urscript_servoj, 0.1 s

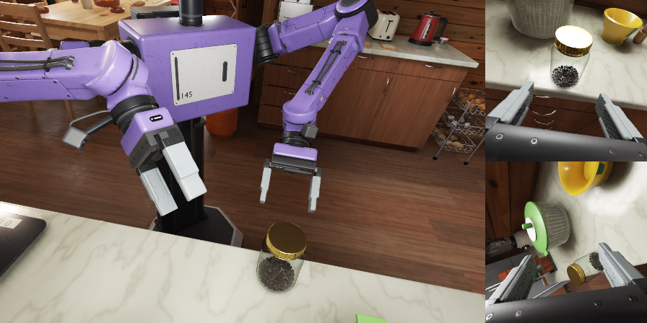R joints -45 99 -118 136 44 75 119, 511 -263 225, 78 7 -62, -60 -17 -78, 94. L joints 126 26 45 120 10 28 101, 523 -25 99, 59 -60 -54, -72 -70 -1, 94. Torso joints 730. Camera 780 -373 523, -61 50 -62, 58 81 9
servoj([-0.7797, 1.7248, -2.0672, 2.3691, 0.7682, 1.3090, 2.0722]) # right
rq_move(1) # right
servoj([2.1959, 0.4579, 0.7825, 2.0953, 0.1746, 0.4855, 1.7618]) # left
rq_move(0) # left
set_torso([0.730])

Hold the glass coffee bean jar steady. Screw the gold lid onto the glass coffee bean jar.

halt
